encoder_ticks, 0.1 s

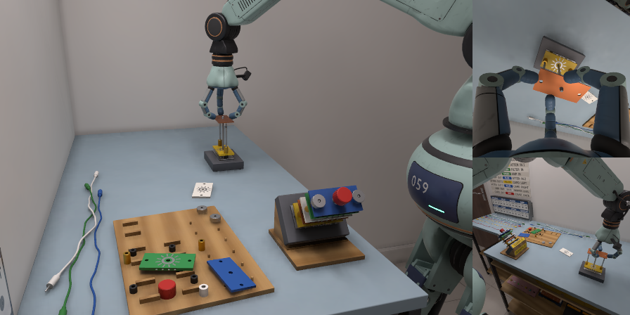R joints 49 54 67 3 56 -133, 423 -486 136, 1 -2 -100, 13 99 -2, 44, tips 0 -30 133, 26 14 133, -27 13 133. Torso joints 320. Base. Camera 708 654 405, -26 -91 -32, -96 28 0
2601,2658,2809,2087,2680,538,44,0,-30,133,26,14,133,-27,13,133,320,0,0,2048

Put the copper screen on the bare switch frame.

2601,2672,2809,2090,2667,536,29,0,-26,131,18,10,130,-19,11,130,320,0,0,2048
